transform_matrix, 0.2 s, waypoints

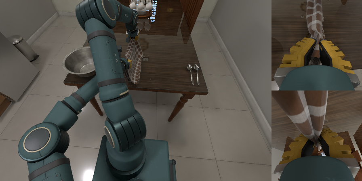R 99 -840 926, -3 -42 -91, 100 -6 0, 2. L 116 -590 928, -17 -85 -50, -98 19 0, 2. Head -85 56. Camera 16 -71 1408, 5 -56 -83, -100 -9 0
right matrix: 0.058 0.998 -0.026 0.099 0.905 -0.063 -0.421 -0.840 -0.422 0.001 -0.907 0.926; gripper: 0.002
left matrix: -0.096 -0.981 -0.166 0.116 -0.494 0.192 -0.848 -0.590 0.864 0.000 -0.503 0.928; gripper: 0.002
head: -1.485 0.978

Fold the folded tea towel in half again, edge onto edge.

right matrix: 0.058 0.998 -0.026 0.127 0.905 -0.063 -0.421 -0.843 -0.422 0.001 -0.907 0.900; gripper: 0.003
left matrix: -0.085 -0.988 -0.133 0.144 -0.513 0.157 -0.844 -0.592 0.854 -0.004 -0.520 0.902
head: -1.482 0.976
